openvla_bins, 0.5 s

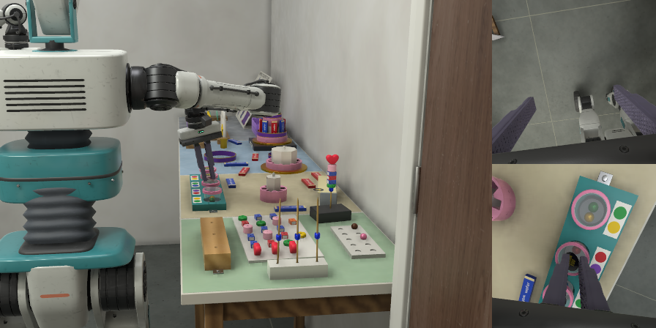R -120 38 1837, 17 94 29, -94 25 -25, 16. L -656 -172 1691, 0 97 24, 99 -3 12, 128. Base. Camera 556, 0 -97 -24

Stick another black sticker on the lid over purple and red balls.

128 133 130 115 118 170 32 128 128 128 128 128 128 255 128 128 128
